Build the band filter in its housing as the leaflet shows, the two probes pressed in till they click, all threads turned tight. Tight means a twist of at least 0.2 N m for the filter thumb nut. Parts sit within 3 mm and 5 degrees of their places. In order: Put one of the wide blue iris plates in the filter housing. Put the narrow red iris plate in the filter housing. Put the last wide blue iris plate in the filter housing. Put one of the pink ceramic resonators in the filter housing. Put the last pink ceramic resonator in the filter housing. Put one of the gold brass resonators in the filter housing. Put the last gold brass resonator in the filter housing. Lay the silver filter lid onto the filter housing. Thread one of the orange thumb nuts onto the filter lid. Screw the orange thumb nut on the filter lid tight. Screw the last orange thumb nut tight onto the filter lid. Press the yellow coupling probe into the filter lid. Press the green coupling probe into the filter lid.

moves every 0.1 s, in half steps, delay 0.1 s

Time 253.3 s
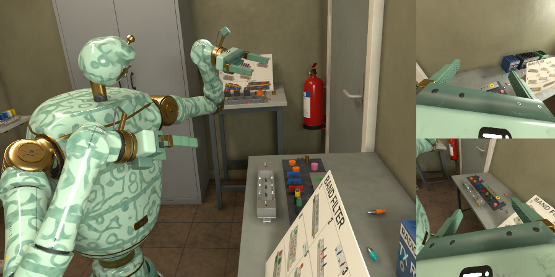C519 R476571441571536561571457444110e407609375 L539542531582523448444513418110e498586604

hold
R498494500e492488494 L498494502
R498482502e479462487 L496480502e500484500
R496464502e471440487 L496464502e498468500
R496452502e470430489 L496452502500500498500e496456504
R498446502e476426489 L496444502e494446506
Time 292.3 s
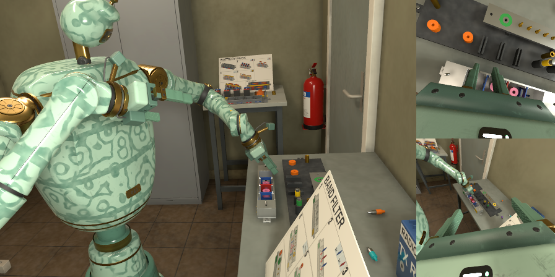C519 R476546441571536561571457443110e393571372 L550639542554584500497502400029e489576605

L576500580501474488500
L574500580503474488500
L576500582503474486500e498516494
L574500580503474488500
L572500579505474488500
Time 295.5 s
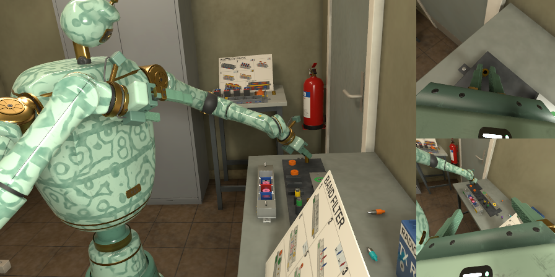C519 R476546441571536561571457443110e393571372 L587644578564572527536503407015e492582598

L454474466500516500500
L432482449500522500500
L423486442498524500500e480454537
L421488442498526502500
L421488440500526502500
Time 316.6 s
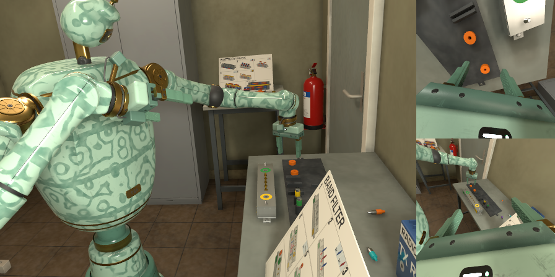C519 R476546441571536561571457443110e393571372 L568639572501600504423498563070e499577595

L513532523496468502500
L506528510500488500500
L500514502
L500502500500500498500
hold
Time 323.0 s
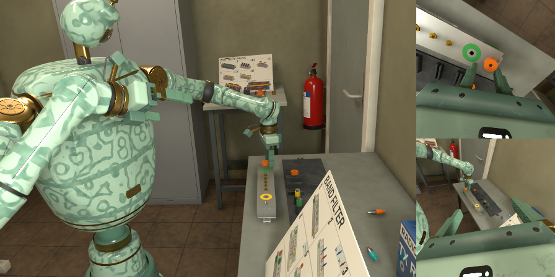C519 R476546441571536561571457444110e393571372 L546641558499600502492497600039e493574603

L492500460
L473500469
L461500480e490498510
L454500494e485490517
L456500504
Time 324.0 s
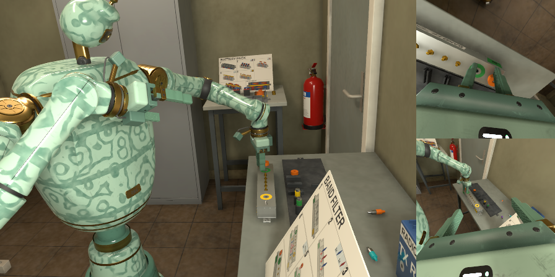C519 R476546441571536561571457444110e393571372 L536641556499600501492499600037e490567607

L533500518
L540498508
L538500500
L531500489
L523500477
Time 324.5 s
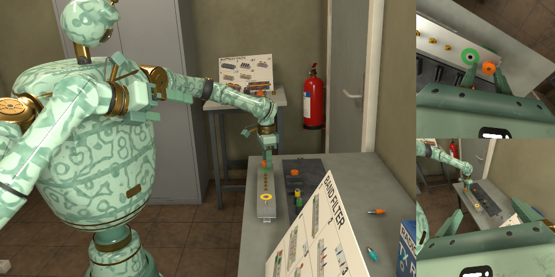C519 R476546441571536561571457443110e393571372 L545641559498600502492498600039e493573603

L512500465
L498500458
L478500467
L465500480
L454500492e487490515
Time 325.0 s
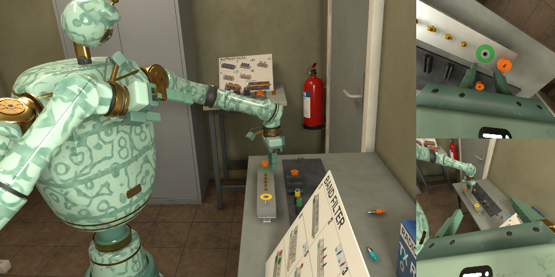C519 R477546441571536561571457443110e393571372 L546641550499600502493498600037e494576600

L454500500
L463500512
L473500527
L484498537
L498498540
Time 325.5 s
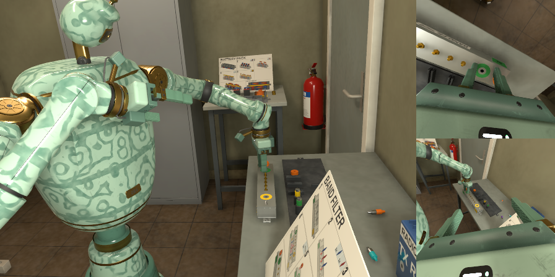C519 R476546441571536561571457443110e393571372 L537641552499600501492499600038e491571605

L515498531
L529498521
L539498512
L540498504
L532500492
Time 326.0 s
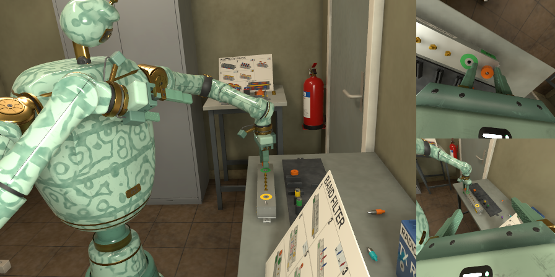C519 R476546441571536561571457443110e393571372 L543641559498600502492498600038e492570605

L525500479
L516500467
L502500458
L482500465
L467500476
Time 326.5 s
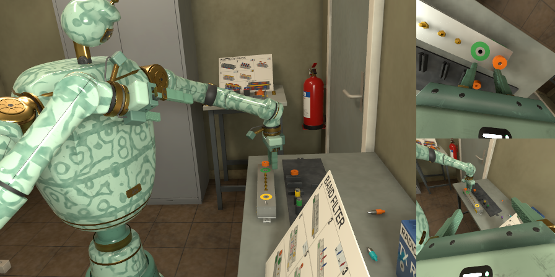C519 R476546441571536561571457443110e393571372 L548641553499600502493497600038e495576600

L455500488e489494514
L454500498
L458500508
L461500518
L474500539
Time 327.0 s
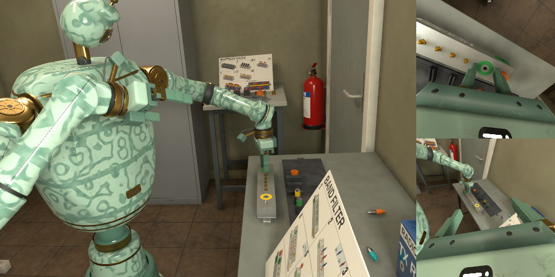C519 R476546441571536561571457443110e393571372 L538641550500600501492499600037e492573603

L492498550
L520498541
L541498526
L529500513
hold
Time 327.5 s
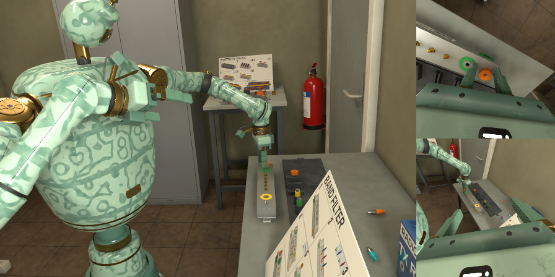C519 R476546441571536561571457443110e393571372 L540641560499600502492498600038e491565607

hold
hold
hold
hold
L500498500500500500463
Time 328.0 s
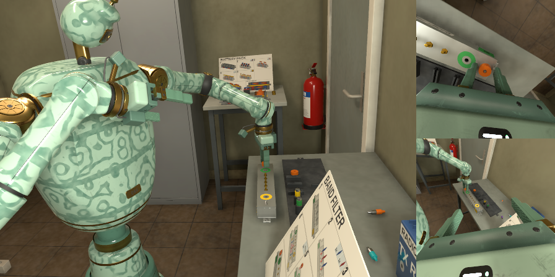C519 R476546441571536561571457443110e393571372 L541641560499600502492498600038e491566607

L498498500500506500500
L498498502500544500500e496508500
L498498502500582500500
L498498502502600500500
L498498502502604500500
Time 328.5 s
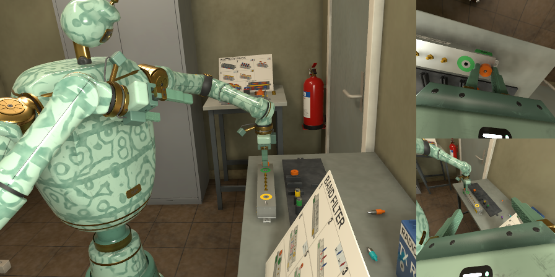C519 R476546441571536561571457443110e393571372 L541641560499600502532499595026e491567607

L498498500500604500500e494514500
L498498500500602500500
L498498500502602500500
L498498500502602500500
L498498500500602500500e492514500
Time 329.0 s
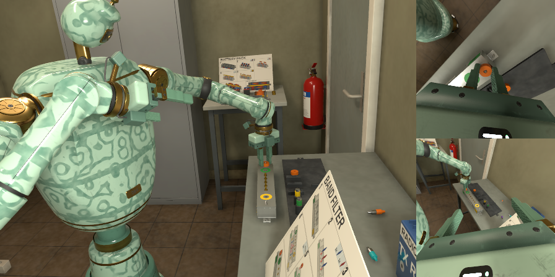C519 R476546441571536561571457443110e393571372 L541641560499600502594501535026e490570607

L496498500500602500500
L496498500500602500500
L496498500500602500500e494514498
L496498500500604502500
L494498500502604502500
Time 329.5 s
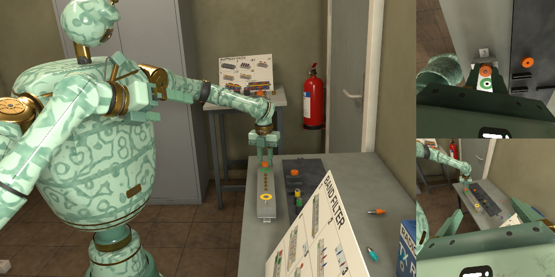C519 R476546441571536561571457443110e393571372 L542641560499600502582502443026e488573606

L494498500502606500500e494514498
L494500502500606500500
L498500504502606502500
L498500504502598502500e496514496
L498500502500562500500
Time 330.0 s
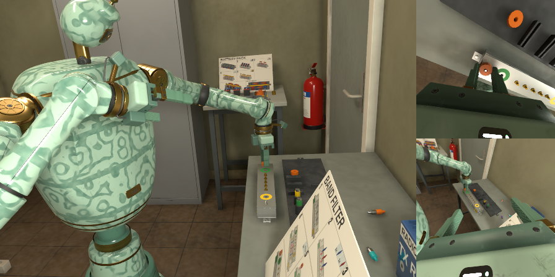C519 R476546441571536561571457443110e393571372 L541641560499600502499502400027e487576606

hold
hold
hold
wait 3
L498500502502502500515
hold
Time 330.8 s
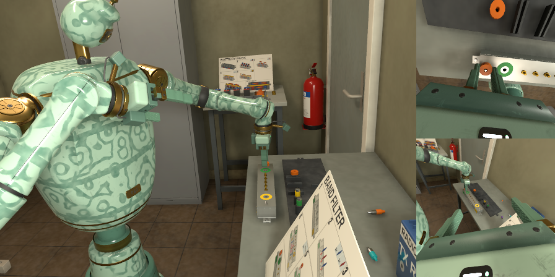C519 R476546441571536561571457443110e393571372 L541641560499600501473501404026e486578605

L500500502500502500500
hold
L500486500500498500500
L500464498500496500500
L508460496500476500500
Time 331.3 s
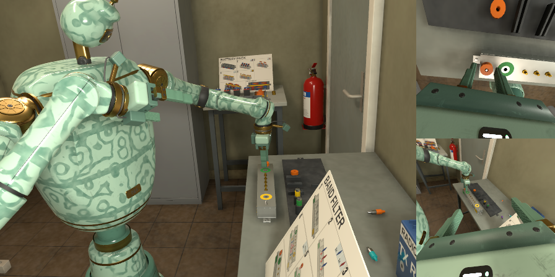C519 R476546441571536561571457443110e393571372 L541640561499600502473502404041e487577606

L518476495500444500500
L528492493498424500500
L530502493498418500500e519508483
L530506493498416500500e515516481
L528506493498416500500e515516481
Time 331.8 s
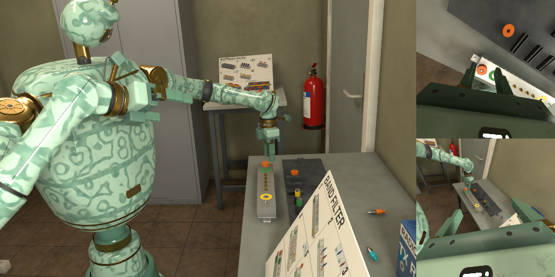C519 R476546441571536561571457443110e393571372 L547635559499600501524502403041e492573604

L528506493500416500500e515514481
L528506493500416500500e515514479
L528506493500416498500e515514479
L528506493500416498500e515514479
L528506493500418500500e515514477
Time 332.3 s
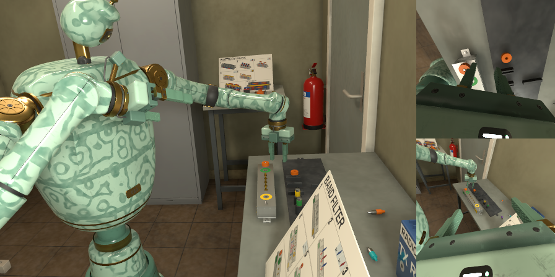C519 R476546441571536561571457443110e393571372 L555637557499600501586501450041e496577598

L528506493500416500500
L528506493500416500500
L528506495500416500500
L528506493500418500500
L528506493500420500500
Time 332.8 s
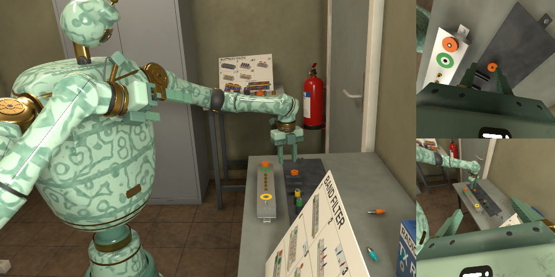C519 R476546441571536561571457443110e393571372 L562639555499600502597501526041e501580591

L522514495500434500500
L514524499500458498500
L506524498500480498500
L500512500
hold
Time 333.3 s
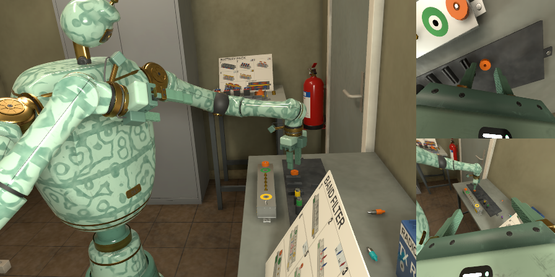C519 R476546441571536561571457443110e393571372 L568644554499600502572500570041e504583585

hold
hold
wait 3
L500512500
L500524500498500502500
L500528500
